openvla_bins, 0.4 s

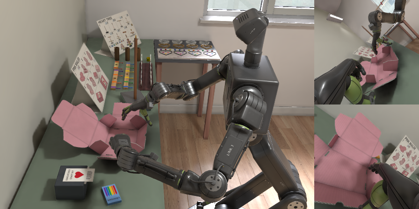R -99 85 1647, -8 84 54, -95 -22 21, 96, tips 15 -25 115, 21 116 118, 4 117 119, -12 117 116, -28 115 94. L -148 189 1369, -28 48 83, 9 88 -48, 32, tips 16 -10 119, 17 -70 108, 6 -44 75, -10 -40 66, -21 -39 59. Base. Camera 1755, 4 -87 -49

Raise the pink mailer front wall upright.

105 134 124 124 81 96 255 129 132 130 128 123 130 128 118 130 128 122 130 128 120 133 104 114 152 106 131 132 45 129 119 125 128 129 128 128 128 128 128 128 128 128 128 128 128 128 128
